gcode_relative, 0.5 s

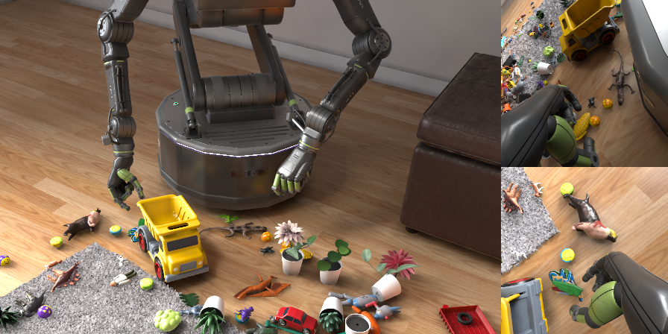R 193 -353 74, 63 48 -61, -10 -73 -68, 28, tips 15 17 124, 15 76 126, 6 44 74, -10 40 66, -22 40 59. L 351 85 163, -8 16 -98, -42 89 18, 30, tips 16 -16 107, 16 -78 108, 6 -44 74, -10 -40 66, -21 -39 60. Camera 1688 -386 1119, -82 21 -53, 23 97 3

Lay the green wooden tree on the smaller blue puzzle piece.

T1 G91 G1 X-5.1 Y-1.2 Z55.5 A0.0 B0.0 C0.0 S28.0
T2 G91 G1 X0.0 Y0.0 Z0.0 A0.0 B0.0 C0.0 S29.9
